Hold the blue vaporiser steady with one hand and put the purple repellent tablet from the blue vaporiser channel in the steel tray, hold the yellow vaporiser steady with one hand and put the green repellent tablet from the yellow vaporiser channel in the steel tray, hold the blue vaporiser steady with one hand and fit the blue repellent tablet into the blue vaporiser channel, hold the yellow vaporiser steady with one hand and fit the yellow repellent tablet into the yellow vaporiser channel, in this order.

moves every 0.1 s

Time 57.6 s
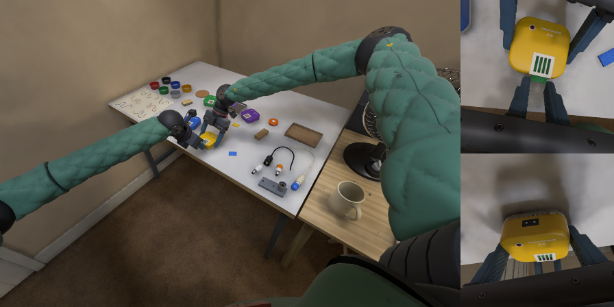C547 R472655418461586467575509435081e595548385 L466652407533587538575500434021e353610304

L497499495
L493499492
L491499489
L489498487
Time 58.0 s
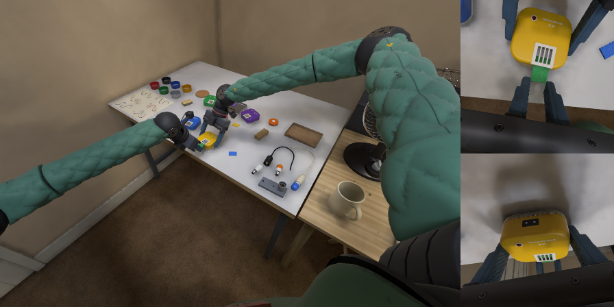C547 R472655418461586467575509435081e595548385 L463652404533587538575500434021e350610301

L488498486
L490499488
L494499491
L496499495
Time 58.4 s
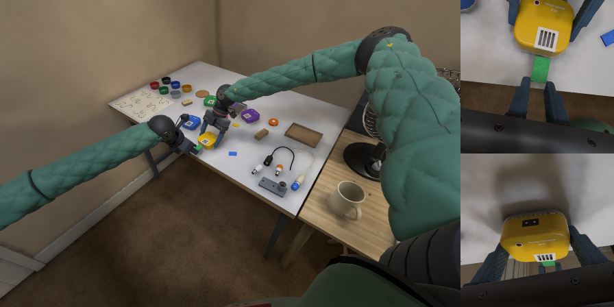C547 R472655418461586467575509435081e595548386 L459652400533587538575500434021e346610297

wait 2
L500498499
hold
L499495498
L498492498
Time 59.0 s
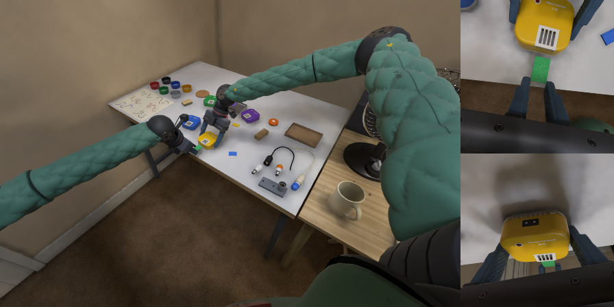C547 R472655418461586467575509435081e595548385 L459652400533587538575500434021e346610297

L494487502
L490484507500500499500
L484482516e498488505
L478481526500500499500e499486508
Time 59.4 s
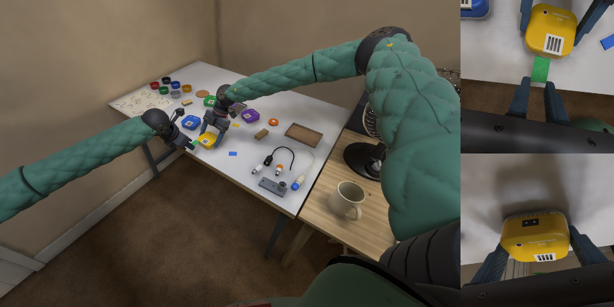C547 R472655418461586467575509435081e595548386 L456647402533586537575499434021e344606297

L478483534500500499500e505489512
L483488539500500498500e511494516
L495490543500500498500
L506494544499500498500
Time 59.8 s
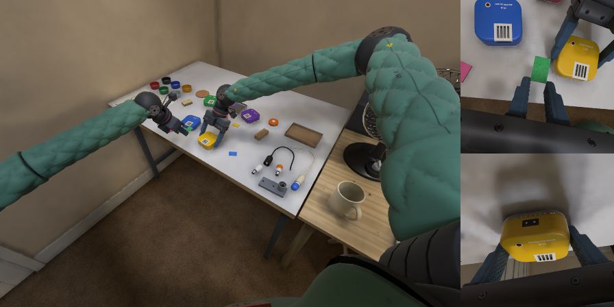C547 R472655418461586467575509435081e595548386 L449641420536586537575497434021e348602303

L517496546500499498500
R500499499 L522497547500499497500
L525498547500499497500
L525498547500500497500
